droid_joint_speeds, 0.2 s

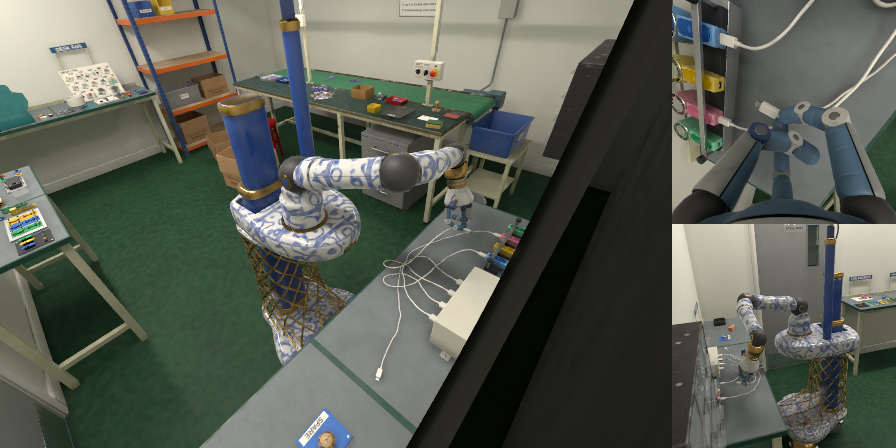R joints -5 74 74 97 85 -84 117, 469 345 69, 36 -12 -93, -89 25 -38, 12, tips 0 29 103, 7 -2 136, -7 -1 135. Torso joints 522. Base. Camera 724 -497 759, -56 54 -63, 73 68 -7

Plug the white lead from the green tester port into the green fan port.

[-0.44, 0.31, 0.07, -0.98, 0.10, 0.13, -1.05, 0.90, 0.000, 0.000, 0.000, 0.000, 0.000, 0.000, 0.000, 0.000, 0.000, -0.003, 0.000, 0.000, 0.00]
